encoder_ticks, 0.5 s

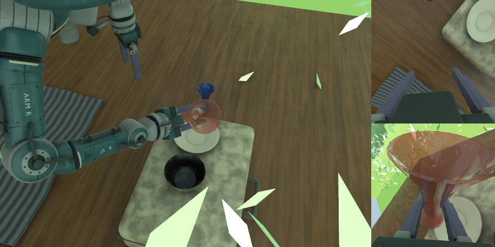R joints -32 32 -2 106 12 -4 -116, 344 -265 282, 91 16 -37, -16 -71 -69, 34. L joints 65 3 -86 101 66 -97 96, 238 -37 334, 0 0 -100, 0 -100 0, 80. Torso joints 25. Camera 46 -718 911, 31 55 -78, 87 -49 0
1686,2416,2027,3258,2184,2008,727,34,2792,2079,1065,3201,2802,946,3145,80,25

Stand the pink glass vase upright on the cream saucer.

1806,2195,1991,3185,1817,1798,450,28,2790,2078,1064,3198,2800,948,3144,80,26
